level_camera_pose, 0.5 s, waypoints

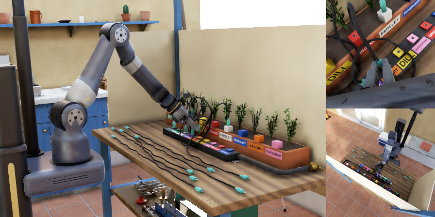R 134 424 1764, 71 70 -4, -6 0 -100, 11. Base. Camera 505, -1 19 98, 100 4 0
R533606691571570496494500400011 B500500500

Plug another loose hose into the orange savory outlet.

R533612691570571497493503400000
